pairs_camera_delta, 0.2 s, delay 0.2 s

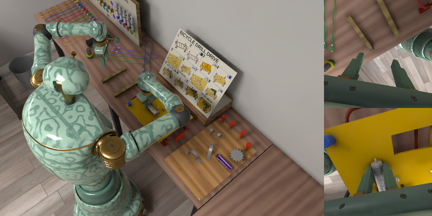R -73 -17 1529, 1 57 82, 78 -52 35, 21. L -314 -269 1541, 1 56 83, -12 82 -56, 60. Base. Camera 1349, 0 -56 -83

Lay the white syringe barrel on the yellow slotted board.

R: position x=+0 y=+1 z=+0 rotation rx=-0.1 ry=+0.0 rz=+0.0 grip=+11 | L: position x=+0 y=+0 z=+0 | base forward=+0 left=+0 turn_left=+0.0
